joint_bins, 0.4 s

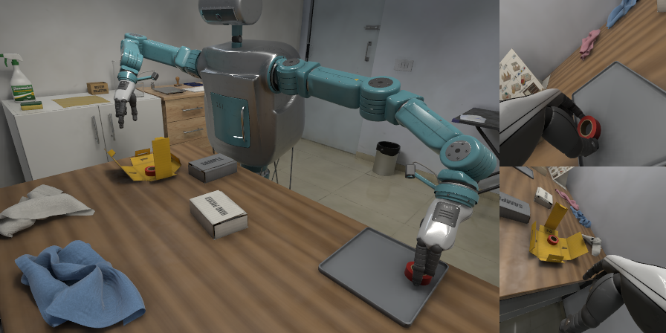R joints 136 68 -121 134 76 -50 38, 458 -205 112, 0 0 -100, 82 57 0, 56, tips 15 -2 124, 15 95 126, 7 44 74. L joints 82 86 -87 37 136 -54 -58, 414 761 20, 0 0 -100, -99 -10 0, 23, tips 15 -19 124, 16 -72 125, 6 -43 69. Torso joints 189. Base. Camera 948 803 408, -69 -60 -40, -67 74 3

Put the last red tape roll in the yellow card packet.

128 128 128 128 128 128 128 151 128 128 128 128 128 128 128 128 128 144 135 138 137 99 116 144 22 127 132 130 127 127 129 128 128 124 128 128 128 128
